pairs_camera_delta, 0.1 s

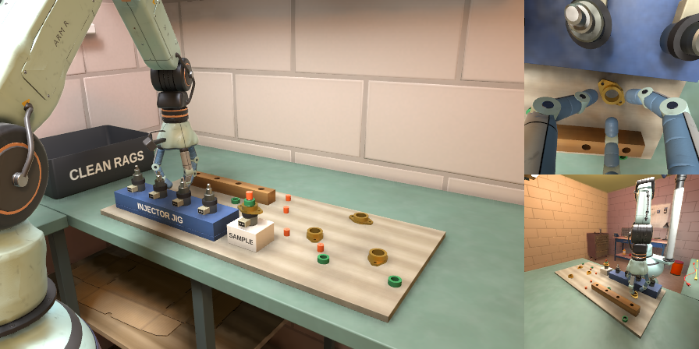R -193 19 1014, 2 95 32, -51 -27 82, 40, tips 0 -28 146, 24 14 147, -24 14 147. Base. Camera 398, -2 -94 -33

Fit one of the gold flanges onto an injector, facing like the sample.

position x=+0 y=+15 z=+5 rotation rx=+0.1 ry=+0.0 rz=+0.0 thumb thumb_x=+0 thumb_y=+0 thumb_z=+0 index index_x=+0 index_y=+0 index_z=+0 middle middle_x=+0 middle_y=+0 middle_z=+0 | base forward=+0 left=+0 turn_left=+0.0
